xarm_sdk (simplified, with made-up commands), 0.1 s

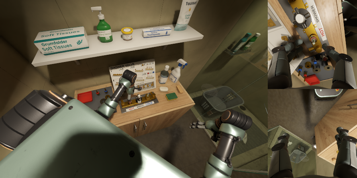R 461 -257 1013, 0 0 -100, 0 100 0, 126, tips 0 -75 146, 12 74 147, -12 74 147. L 455 282 982, 0 0 -100, -93 -36 1, 53, tips 0 36 145, 12 -34 146, -12 -34 146. Base. Head 32 54. Camera 115 39 1661, 50 31 -81, 53 -85 0
right.set_servo_cartesian([461.3, -257.3, 1013.0, -180.0, -0.1, -180.0])
right.set_gripper_position(850)
right.move_thumb(0.0, -74.9, 145.6)
right.move_index(11.5, 73.6, 146.7)
right.move_middle(-11.5, 73.6, 146.7)
left.set_servo_cartesian([454.6, 281.8, 982.2, 179.7, -0.1, -69.0])
left.set_gripper_position(357)
left.move_thumb(0.0, 35.9, 145.2)
left.move_index(11.5, -34.1, 146.1)
left.move_middle(-11.5, -34.3, 146.2)
base.move(0.0, 0.0, 0.0)
head.move(31.9, 54.1)

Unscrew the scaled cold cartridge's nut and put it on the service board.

right.set_servo_cartesian([461.4, -257.4, 1012.9, -180.0, -0.1, -180.0])
left.set_servo_cartesian([492.3, 248.1, 983.2, 180.1, 0.1, -88.5])
left.set_gripper_position(360)
left.move_thumb(0.0, 35.3, 145.2)
left.move_index(11.5, -33.7, 146.2)
left.move_middle(-11.5, -33.9, 146.2)
base.move(0.1, 0.0, 0.0)
